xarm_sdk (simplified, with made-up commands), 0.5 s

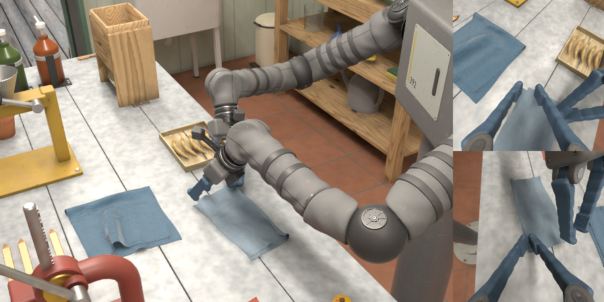R 535 -33 890, -3 63 -78, 92 33 23, 1. L 624 11 912, 43 -43 -79, -69 -73 3, 28. Camera 640 1046 1701, -7 -83 -55, -99 10 -3
right.set_servo_cartesian([535.0, -32.9, 889.7, 163.7, -36.1, 119.3])
right.set_gripper_position(10)
left.set_servo_cartesian([624.4, 11.0, 912.5, 178.0, -37.6, -42.1])
left.set_gripper_position(189)

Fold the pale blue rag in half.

right.set_servo_cartesian([534.9, -32.9, 889.7, 163.7, -36.1, 119.3])
right.set_gripper_position(0)
left.set_servo_cartesian([625.0, 11.6, 907.8, 178.1, -37.8, -42.0])
